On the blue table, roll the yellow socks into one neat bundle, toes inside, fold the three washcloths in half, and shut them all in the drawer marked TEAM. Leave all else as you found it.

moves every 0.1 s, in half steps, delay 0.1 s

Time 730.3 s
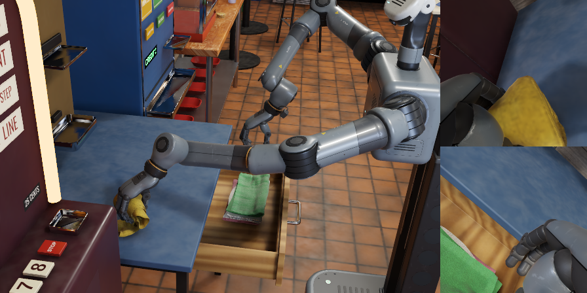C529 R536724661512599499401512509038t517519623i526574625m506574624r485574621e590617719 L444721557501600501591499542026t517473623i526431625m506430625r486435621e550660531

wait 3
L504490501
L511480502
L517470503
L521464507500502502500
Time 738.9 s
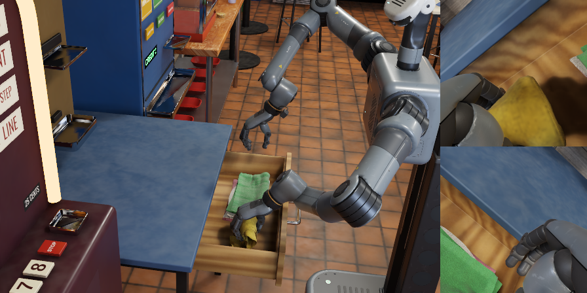C529 R536724661512599499401512509038t517519623i526574625m506574624r485574621e591617719 L527754579498600500600502496026t517473623i526431625m506430625r486435621e579670498

L504506499499500496500e494496503
L502504500
hold
hold
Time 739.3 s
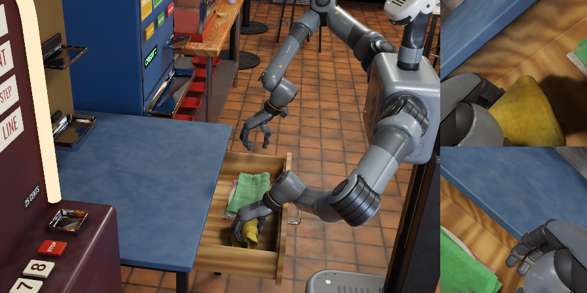C529 R536724661512599499401512509038t517519623i526574625m506574624r485574621e590617719 L527755579500600500600500496026t517473623i526431625m506430625r486435621e578669499

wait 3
L500502500
L500506500502500498500
L500510500501500496500
L500510500499500496500
L500512500499500496500
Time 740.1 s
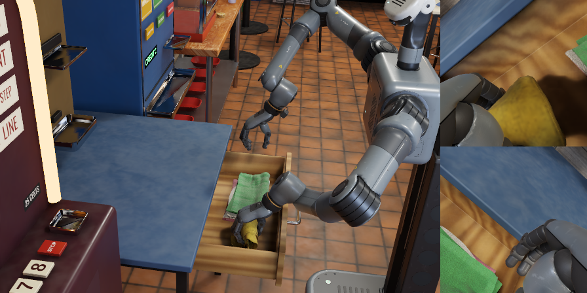C529 R536724661512599499401512509038t517519623i526574625m506574624r485574621e590617719 L527756579502600500600498496026t517473623i526431625m506430625r486435621e578670499

L500516500499500496500
L498516500499500496500
L498512500
L498508500
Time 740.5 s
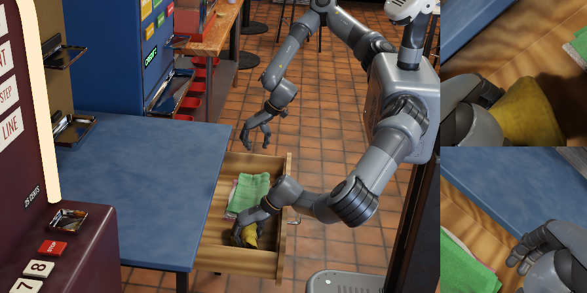C529 R536724661512599499401512509038t517519623i526574625m506574624r485574621e590617719 L527759579505600500600495496026t517473623i526431625m506430625r486435621e577671500

L500506500
L500504500
hold
hold
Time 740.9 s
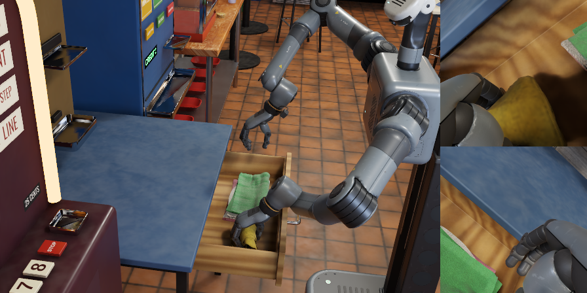C529 R536724661512599499401512509038t517519623i526574625m506574624r485574621e590617719 L527761579505600500600495496026t517473623i526431625m506430625r486435621e577672500

hold
L500500500500500498500t500504501i500496500m500496500r500496501
L498500500t499522502i502480501m500481501r498481502
L496500501t500536498i503468498m500467499r497465500
L496500501t501538495i504464495m500463496r497463497
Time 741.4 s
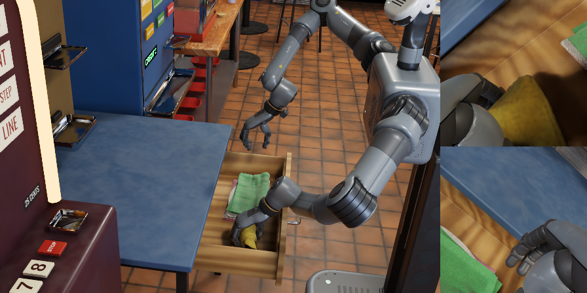C529 R536724661512599499401512509038t517519623i526574625m506574624r485574621e590617719 L527761579506600500600494496037t517478624i526425625m506425625r485430622e577672501

L496500501t501526494i503474494m500475496r498474496
L496500501t500516495m500486496r498484496
Lr499490497
L498500500
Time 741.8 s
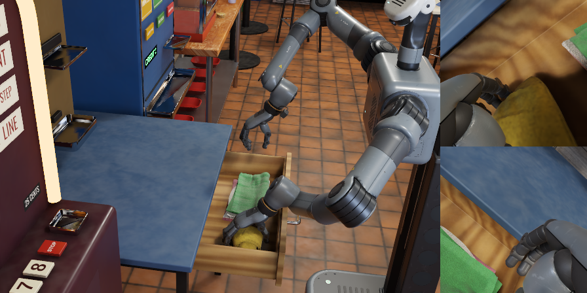C529 R536724661512599499401512509038t517519623i526574625m506574624r485574621e590617719 L526761579506600499600494496096t517517619i530388620m506387621r482391619e577672501

L496500501
L496500501
L496500501
hold
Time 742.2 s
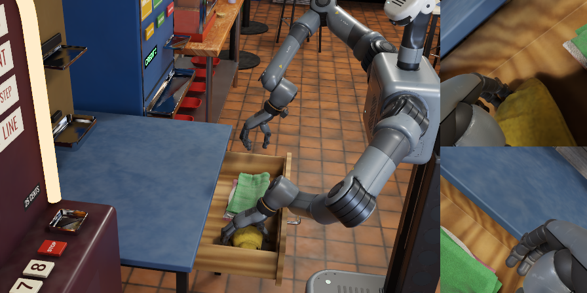C529 R536724661512599499401512509038t517519623i526574625m506574624r485574621e590617719 L525761580506600500600494496096t517520618i530387620m506386621r481386618e576672501

L498500500
L496502501
hold
L496500499
